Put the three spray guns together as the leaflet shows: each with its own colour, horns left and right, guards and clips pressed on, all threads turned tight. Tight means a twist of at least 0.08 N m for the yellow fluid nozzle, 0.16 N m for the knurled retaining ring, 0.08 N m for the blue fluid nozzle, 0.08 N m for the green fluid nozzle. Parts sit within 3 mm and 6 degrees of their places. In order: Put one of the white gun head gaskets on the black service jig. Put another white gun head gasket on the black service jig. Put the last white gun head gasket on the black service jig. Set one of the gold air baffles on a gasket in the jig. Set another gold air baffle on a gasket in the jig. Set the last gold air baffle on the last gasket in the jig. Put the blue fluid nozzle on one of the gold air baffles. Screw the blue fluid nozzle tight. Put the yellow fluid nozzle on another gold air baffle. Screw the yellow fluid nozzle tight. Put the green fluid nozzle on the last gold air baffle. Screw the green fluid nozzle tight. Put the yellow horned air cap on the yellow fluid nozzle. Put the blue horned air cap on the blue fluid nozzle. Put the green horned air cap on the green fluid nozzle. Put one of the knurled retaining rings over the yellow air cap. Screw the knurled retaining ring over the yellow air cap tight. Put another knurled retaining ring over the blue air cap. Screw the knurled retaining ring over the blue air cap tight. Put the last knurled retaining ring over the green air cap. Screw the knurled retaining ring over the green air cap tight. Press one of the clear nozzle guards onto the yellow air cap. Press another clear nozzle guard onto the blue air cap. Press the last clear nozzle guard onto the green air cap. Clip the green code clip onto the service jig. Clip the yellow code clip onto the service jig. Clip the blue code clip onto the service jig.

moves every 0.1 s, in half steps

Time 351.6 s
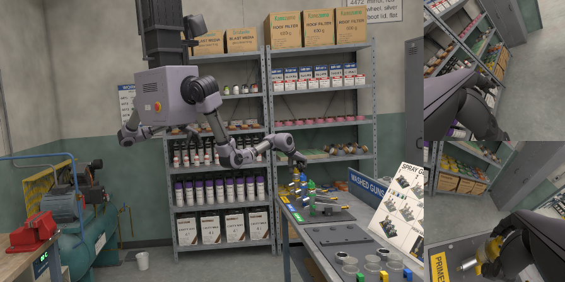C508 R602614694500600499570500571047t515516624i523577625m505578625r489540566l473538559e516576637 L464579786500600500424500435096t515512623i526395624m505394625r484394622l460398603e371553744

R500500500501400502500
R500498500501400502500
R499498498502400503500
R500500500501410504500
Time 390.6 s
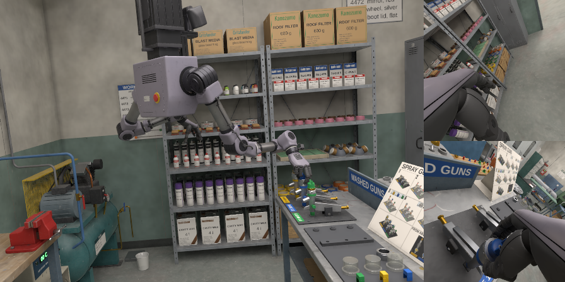C508 R603614660500600501526501404038t513519624i523572625m505572625r488542556l472540551e523562643 L464569786500600500424500435096t515512623i526395624m505394625r484394622l460398603e371544744

R502498499498610501500
R502498499498586501500t505519496i499491498r500501500l500500499
R502498499498542501500
hold
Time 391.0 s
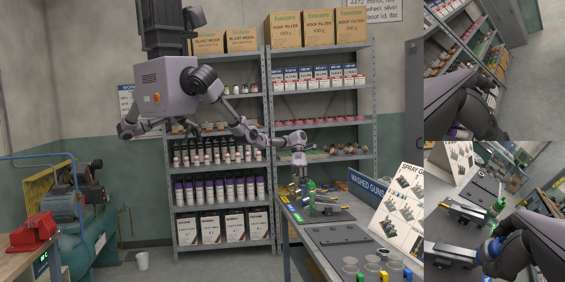C508 R603614660500600500477500403038t514519624i523572625m505572625r488543556l472540551e537551650 L464569786500600500424500435096t515512623i526395624m505394625r484394622l460398603e371544744

hold
hold
R503498500500498500500t502509499i500495499m500496499
R504498499500496500500t499500500i500499500m500499500
R504498499500496500500t500499500i500501500m500501500
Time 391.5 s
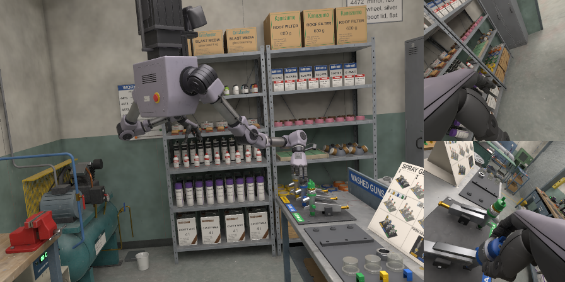C508 R603614660500600501479501402040t514518624i523573625m505572625r488543556l472540550e537551650 L464569786500600500424500435096t515512623i526395624m505394625r484394622l460398603e371543744

R503498500500488500500
R503500500500452500500t501500500i500501500m500501500
R501502502500412500500t500499500i500501500m500501500
R498502501499396498500t500497500i500503500m500503500
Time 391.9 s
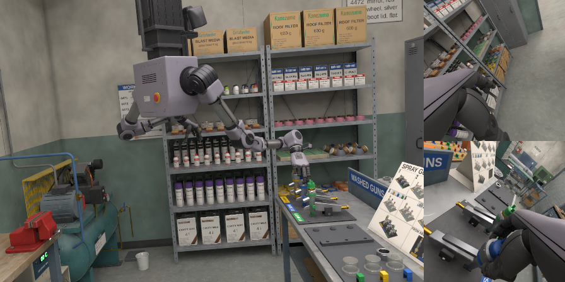C508 R603614660499600501514501401043t515516625i523574626m505574626r488543556l472540550e529558646 L464569786500600500424500435096t515512623i526395624m505394625r484394622l460398603e371544744

R498500501499394498500t500497500
R500500500500392500500t500499500i500503500m500503500r500499502l500499501
R500500500500390500500r500499505l500499504
R499500498502390499500t500501500r500497507l501497505
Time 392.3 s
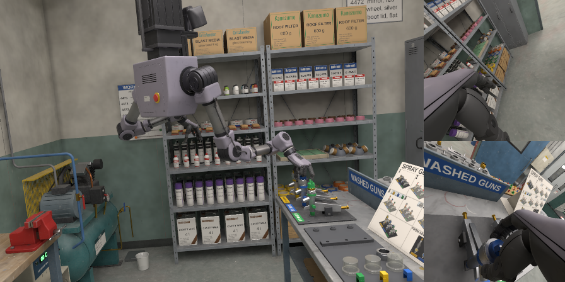C508 R603614661499600500581501442048t514515624i523577626m505578626r488542558l472539552e513568633 L464569786500600500424500435096t515512623i526395624m505394625r484394622l460398603e371543744

R500500500502392499500t500501500r500498507l501498505
R500500500502392499500m500499500r500499505l500499505
R500498500502392499500r500500503
R500498500502392499500
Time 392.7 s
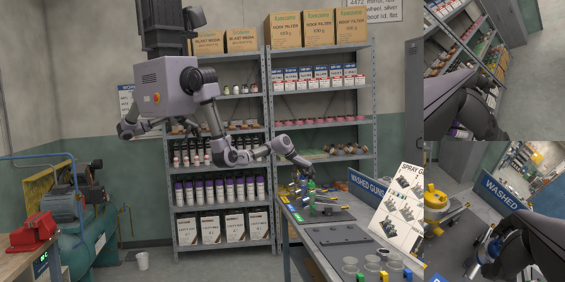C508 R603614661499600499598501519047t515515624i523578626m505578626r489540565l473537558e510570614 L464569786500600500424500435096t515512623i526395624m505394625r484394622l460398603e371543744

R500500500503392500500l500500501
R500500500503390500500
R500498500501392502500
R498498501501392502500
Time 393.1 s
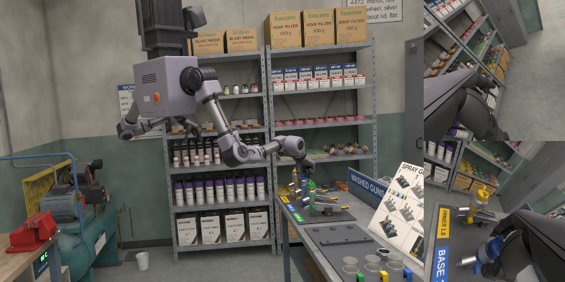C508 R603614661501600498554501584047t515515624i523578626m505577626r489540566l473537559e522565598 L464569786500600500424500435096t515512623i526395624m505394625r484394622l460398603e371543744

R500498500502392503500
R500498500502392503500
R500498500502390503500
R500498500501392502500
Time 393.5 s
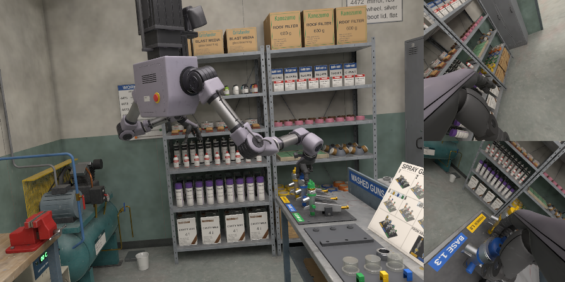C508 R603615660501600499476501597047t515515624i523578626m505577626r489540566l473537559e539557604 L464569786500600500424500435096t515512623i526395624m505394625r484394622l460398603e371544744

R500498500501392502500
R500498503500390503500
R498496504500396503500
R497494502500436503500
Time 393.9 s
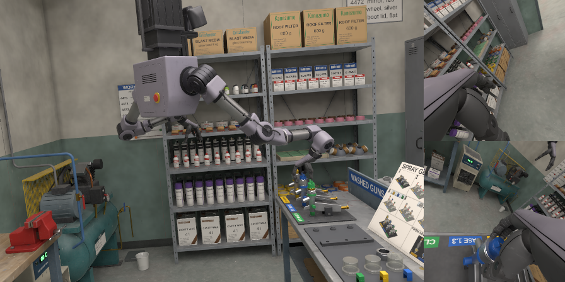C508 R603615661501600501414501551047t515515624i523578626m505577626r489540566l473537559e552547628 L464569786500600500424500435096t515512623i526395624m505394625r484394622l460398603e371544744

R496496501497478502500
hold
hold
hold
